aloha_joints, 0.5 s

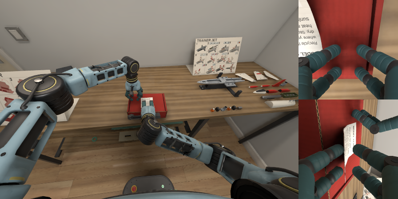R joints 25 16 -63 124 -25 -94 60, 467 -19 928, 87 -2 -50, 50 -1 87, 11, tips 18 -14 131, 19 14 131, -19 14 131, -19 -16 131. L joints 93 11 -102 60 98 -81 -45, 569 56 905, 2 0 -100, 5 100 0, 20, tips 19 19 131, 19 -18 131, -19 -18 131, -19 18 131. Torso joints 667. Base. Head -4 48. Camera 129 -5 1366, 67 -4 -74, -7 -100 0
[1.626, 0.195, -1.780, 1.051, 1.706, -1.415, -0.779, 0.18, 0.019, 0.019, 0.131, 0.019, -0.018, 0.131, -0.019, -0.018, 0.131, -0.019, 0.018, 0.131, 0.445, 0.272, -1.099, 2.159, -0.428, -1.644, 1.055, 0.10, 0.018, -0.014, 0.131, 0.019, 0.014, 0.131, -0.019, 0.014, 0.131, -0.019, -0.016, 0.131, 0.667, 0.000, 0.000, 0.000, -0.067, 0.839]

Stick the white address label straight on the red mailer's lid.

[1.611, 0.182, -1.782, 1.021, 1.712, -1.417, -0.798, 0.18, 0.019, 0.019, 0.131, 0.019, -0.018, 0.131, -0.019, -0.020, 0.132, -0.019, 0.020, 0.132, 0.430, 0.280, -1.110, 2.156, -0.441, -1.633, 1.068, 0.00, 0.018, -0.004, 0.131, 0.019, 0.005, 0.131, -0.019, 0.005, 0.131, -0.019, -0.008, 0.131, 0.666, 0.000, 0.000, 0.000, -0.068, 0.839]
